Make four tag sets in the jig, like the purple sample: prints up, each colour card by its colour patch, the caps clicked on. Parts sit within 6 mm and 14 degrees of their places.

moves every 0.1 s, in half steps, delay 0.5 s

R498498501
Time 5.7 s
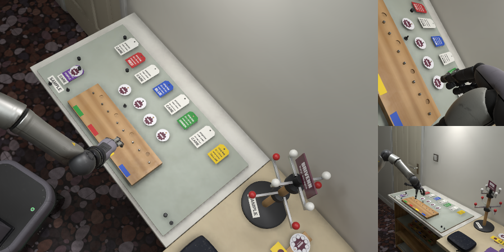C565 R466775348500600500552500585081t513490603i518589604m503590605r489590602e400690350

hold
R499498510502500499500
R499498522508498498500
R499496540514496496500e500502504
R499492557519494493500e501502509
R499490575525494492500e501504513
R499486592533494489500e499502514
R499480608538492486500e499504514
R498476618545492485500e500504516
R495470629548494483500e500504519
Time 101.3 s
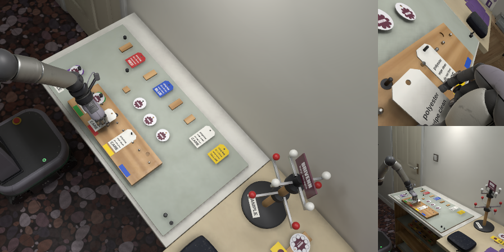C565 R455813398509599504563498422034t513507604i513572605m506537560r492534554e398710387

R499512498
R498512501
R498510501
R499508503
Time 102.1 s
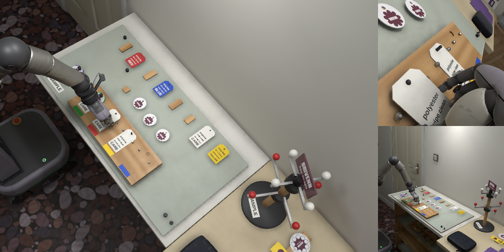C565 R458818400507600503563498422034t513507604i513572605m506537560r492534554e404711397

Rt500501500i500499500
R498496501t500499500i500501500
R498494501t500497500i500502500
R498488501t500496500i500504500
R498482501t500495500i500504500
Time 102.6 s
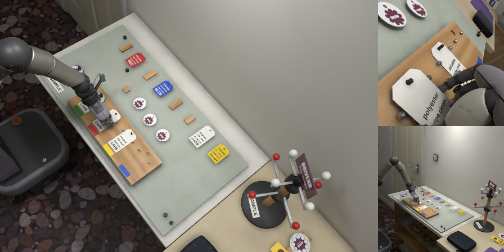C565 R458819400507600504563498422034t512507604i513572605m506537560r492534554e405712398

R498472501m500500501r500500501
R500464504m500500502e475478513
R508460528i500501500r500500502e477478535
R517460560e487484548
R528470597502500499500
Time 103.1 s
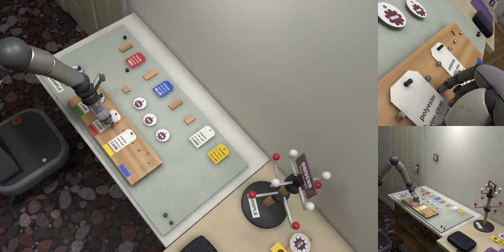C565 R458818400507600503563498422037t512505604i513574605m506537560r492534554e404712397

R536480623m500500501
R541490639
R541496646
R542498648501500497500
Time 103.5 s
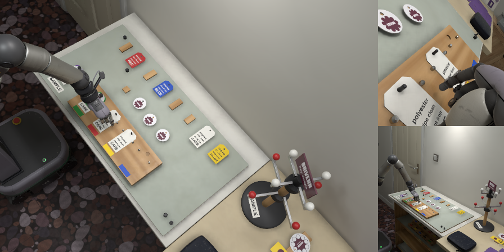C565 R458814401507600503563498422042t512502604i513577605m506537561r492534555e401709399

R542500648
R542498648
R541500646
R541498646
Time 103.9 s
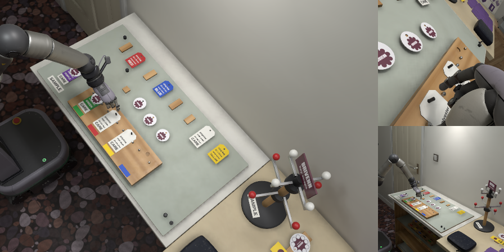C565 R464810417508600504563498422043t512501604i512577605m506537562r492534555e403710408

R541500646
R539504642502500499500
R535512633
R529522606
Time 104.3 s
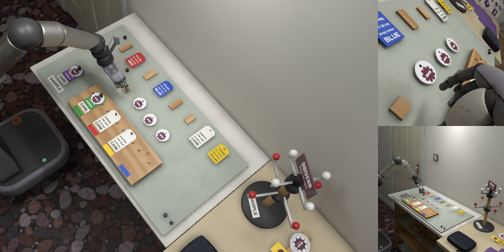C565 R471810440509600504563497422043t512501604i512577605m506537562r492534555e409716420

R520528576
R511524545
hold
hold
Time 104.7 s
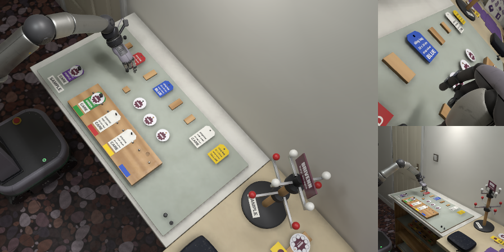C565 R478810462509600503562497422043t512501604i512577605m506537562r492534555e413728433

hold
hold
hold
hold
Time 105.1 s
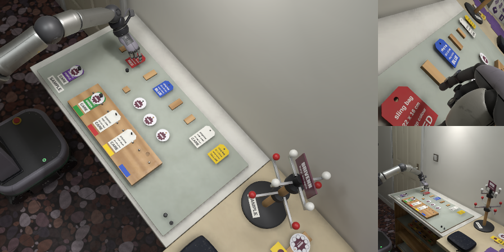C565 R482814477509600504562498422043t512501604i512577605m506537562r492534555e415741443

hold
R498494497
hold
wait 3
R498514501
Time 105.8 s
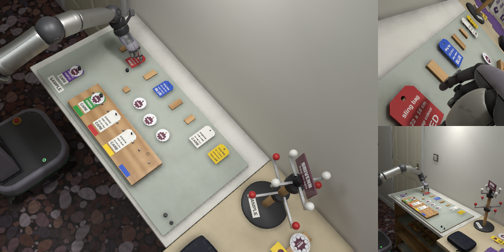C565 R482815478509600504562498422043t512501604i512577605m506537562r492534555e415742443

R498530501
R498544501
R498546501
R497540499
R497530499
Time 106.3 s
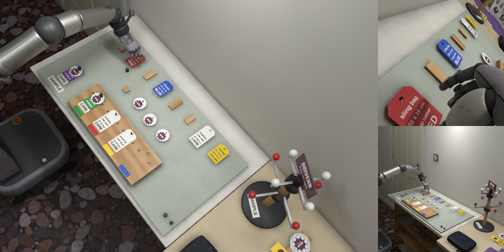C565 R482814477509600504562498422043t512501604i512577605m506537562r492534555e415741443

R497518499
hold
hold
hold
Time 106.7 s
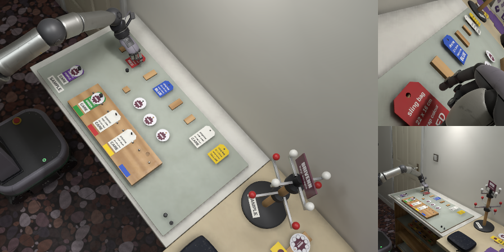C565 R482820478509600504562498422043t512501604i512577605m506537562r492534555e416745444

hold
Rt500505500i500495500
hold
hold
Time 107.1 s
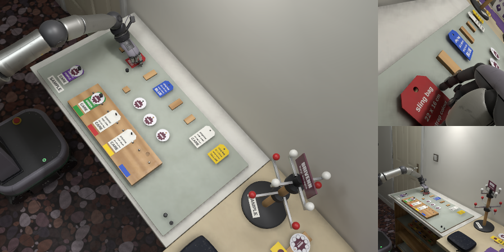C565 R482824477509600504562498422043t512501604i512577605m506537562r492534555e416747445

Rt500504500i500495500
Rt500504500
Rt500504500
Rt500501500i500499500m500500499r500500499
hold
R497494499m500500498r500500498
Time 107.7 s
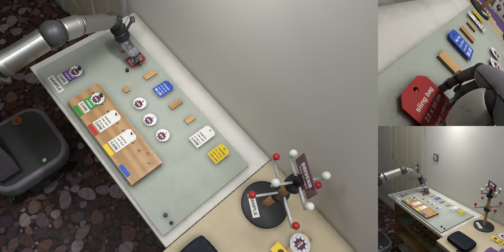C565 R482824477509600504562498422037t512505604i513573605m506537562r492534555e416747445

R497490499t500502500i500497500
R497482499
R497470499
R496456493
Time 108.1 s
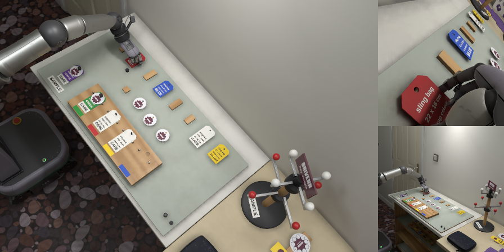C565 R482824477509600504562498422034t512507604i512571605m506537562r492534555e416747445

R492442484
R484440458m500500499e489428467
R475446427e485410448
R464460398
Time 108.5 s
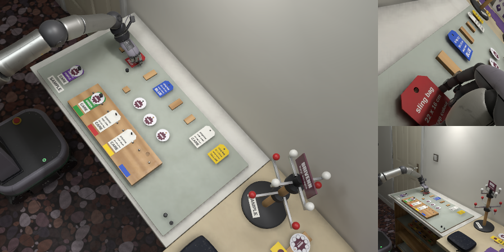C565 R482823477509600504562498422034t512507604i512570605m506537561r492534554e416747444

R460474379500500500500
R455486371
R454494369
R453498367
